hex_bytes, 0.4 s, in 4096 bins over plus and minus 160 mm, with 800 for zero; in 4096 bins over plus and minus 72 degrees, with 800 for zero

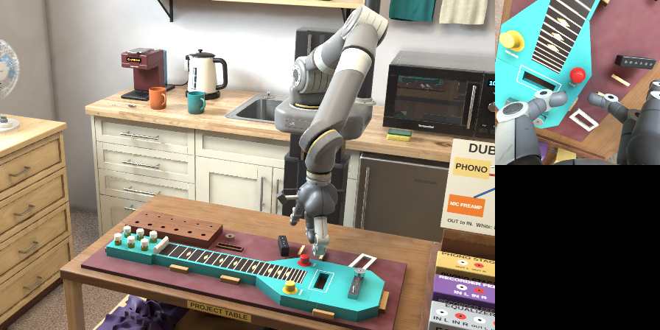R 186 719 1341, 0 100 -1, -12 1 99, 33, tips 0 -29 158, 30 124 158, 0 27 160, -30 124 158. Base. Camera 809, 1 35 94, 100 -2 0

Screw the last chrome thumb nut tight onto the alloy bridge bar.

BEEBD77FB7F77FA7C2C8C800800800800800800800800800800800800800800800
